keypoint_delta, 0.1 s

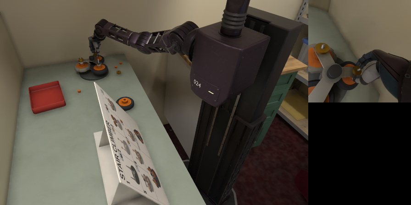R -327 643 1196, 1 100 -1, -68 1 73, 28, tips 13 19 105, 20 61 106, 4 58 105, -8 34 51, -18 34 46. Base. Camera 746, 2 65 76, 100 -2 0

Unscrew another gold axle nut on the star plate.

R500500499472501510522500492t500505500i500495500m501496501r500500505l500499505 B500500500
